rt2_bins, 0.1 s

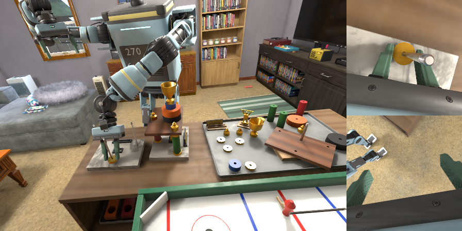R 362 -266 1200, 13 22 -97, 88 -47 1, 110. L 627 33 848, 47 13 -87, 26 -97 0, 34. Base. Camera 1020 423 1301, -82 -25 -52, -23 97 -10

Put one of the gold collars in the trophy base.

0 128 128 128 128 128 128 0 128 128 127 128 128 128 180 128 128 128
